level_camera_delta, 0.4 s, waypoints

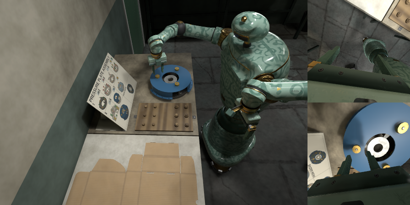R -38 796 963, 0 100 0, 98 0 22, 46. L 315 705 456, 0 100 0, -14 0 99, 110. Base. Camera 925, -6 75 66, 100 8 0

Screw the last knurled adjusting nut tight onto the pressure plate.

R491521505501498500500 L500500500 B500500500
